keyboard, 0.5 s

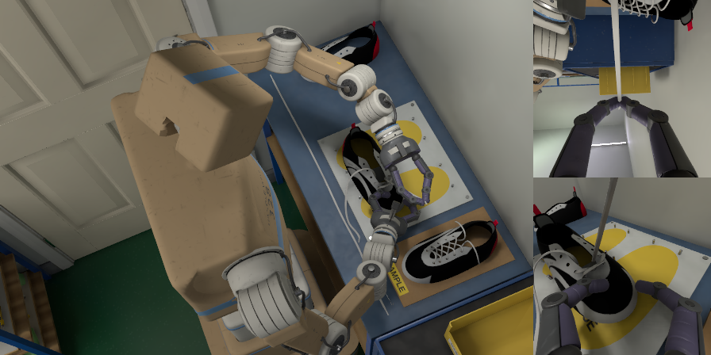R 147 1619 666, 28 46 84, 92 13 -38, 34, tips 0 -26 130, 0 25 131. L 184 1394 567, 42 30 -86, 90 0 44, 0, tips 0 3 147, 0 -8 148. Base. Camera 1660, -11 90 41, 99 12 0

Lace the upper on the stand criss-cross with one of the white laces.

L> d3 r8 s6
